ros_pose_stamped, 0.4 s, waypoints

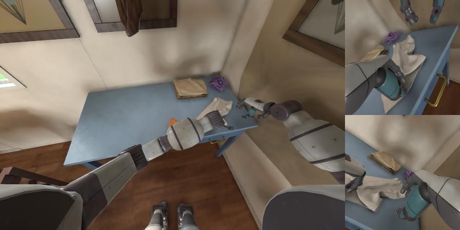R 594 -465 944, 19 5 -98, 96 21 20, 49, tips 21 23 153, 30 93 155, 5 93 154. L 552 -269 833, -1 0 -100, -96 29 1, 12, tips 21 -41 153, 30 -73 154, 5 -74 154. Base. Head 0 52. Camera 101 0 1542, 61 0 -79, 0 -100 0
right_pose: {position: {x: 0.5942, y: -0.4649, z: 0.9437}, orientation: {x: 0.625, y: 0.774, z: 0.079, w: 0.061}}
right_gripper: {position: 0.0488}
right_thumb: {thumb_x: 0.0210, thumb_y: 0.0233, thumb_z: 0.1531}
right_index: {index_x: 0.0299, index_y: 0.0925, index_z: 0.1546}
right_middle: {middle_x: 0.0055, middle_y: 0.0925, middle_z: 0.1544}
left_pose: {position: {x: 0.5523, y: -0.2689, z: 0.8333}, orientation: {x: 0.595, y: -0.804, z: -0.003, w: 0.001}}
left_gripper: {position: 0.0121}
left_thumb: {thumb_x: 0.0211, thumb_y: -0.0412, thumb_z: 0.1532}
left_index: {index_x: 0.0299, index_y: -0.0733, index_z: 0.1540}
left_middle: {middle_x: 0.0051, middle_y: -0.0739, middle_z: 0.1542}
base: {forward: 0.0000, left: 0.0000, turn_left: 0.000}
head: {pan: 0.001, tilt: 0.909}

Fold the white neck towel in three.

right_pose: {position: {x: 0.5940, y: -0.4647, z: 0.9435}, orientation: {x: 0.625, y: 0.774, z: 0.079, w: 0.061}}
right_gripper: {position: 0.0489}
right_thumb: {thumb_x: 0.0212, thumb_y: 0.0236, thumb_z: 0.1531}
right_index: {index_x: 0.0299, index_y: 0.0921, index_z: 0.1545}
right_middle: {middle_x: 0.0055, middle_y: 0.0926, middle_z: 0.1543}
left_pose: {position: {x: 0.5541, y: -0.2422, z: 0.8619}, orientation: {x: 0.642, y: -0.767, z: -0.006, w: -0.002}}
left_gripper: {position: 0.0199}
left_thumb: {thumb_x: 0.0210, thumb_y: -0.0370, thumb_z: 0.1531}
left_index: {index_x: 0.0299, index_y: -0.0794, index_z: 0.1540}
left_middle: {middle_x: 0.0058, middle_y: -0.0795, middle_z: 0.1542}
base: {forward: 0.0001, left: 0.0000, turn_left: 0.000}
head: {pan: 0.003, tilt: 0.909}
